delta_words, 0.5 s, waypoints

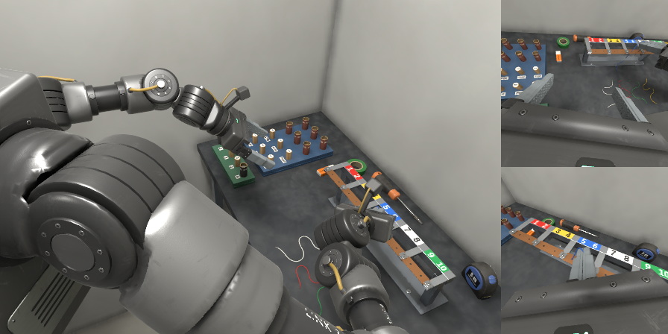R 283 645 557, 58 48 66, 81 -24 -54, 0. L 37 595 723, 77 63 9, 11 0 -99, 110. Camera 813, 0 67 74, 100 0 0

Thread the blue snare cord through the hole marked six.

R left 3 down 12 near 4 tipaway 15 cw 3 tipright 3
